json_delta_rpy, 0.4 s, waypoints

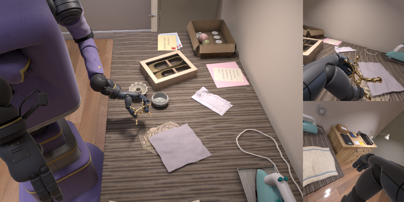R 552 15 359, 0 0 -100, 100 0 0, 83, tips 17 -11 104, 26 92 107, 7 92 107. L 304 386 88, 79 -1 -62, -1 -100 0, 35, tips 17 -15 106, 26 -66 106, 7 -66 106. Camera 867 75 841, -57 37 -73, 55 84 0

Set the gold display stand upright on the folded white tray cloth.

{"right": {"position": {"x": 0.0, "y": -0.1, "z": -0.2}}, "left": {"position": {"x": 21.2, "y": 76.7, "z": 21.2}, "rotation": {"roll": 10.4, "pitch": 18.5, "yaw": -10.4}, "grip": 0.25, "thumb": {"thumb_x": -1.1, "thumb_y": -12.0, "thumb_z": -2.0}, "index": {"index_x": 0.0, "index_y": 8.5, "index_z": -1.8}, "middle": {"middle_x": 0.0, "middle_y": 4.5, "middle_z": -0.8}}}
